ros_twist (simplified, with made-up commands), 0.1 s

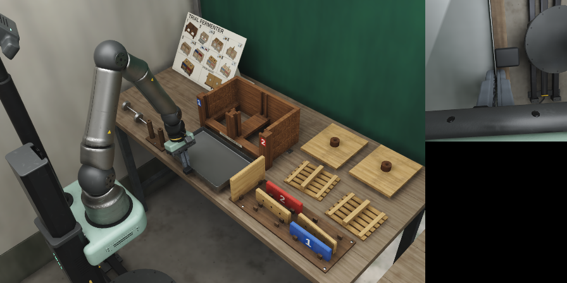R 393 21 34, -2 -21 -98, -100 1 2, 3. Base. Camera -274 -1039 1234, 45 60 -66, 74 -66 -9

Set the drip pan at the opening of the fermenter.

twist: {linear: {x: -0.003, y: -0.002, z: -0.021}, angular: {x: 0.00, y: 0.00, z: 0.00}}
gripper: {position: 0.000}
cmd_vel: {linear: {x: 0.000, y: 0.000}, angular: {z: 0.00}}
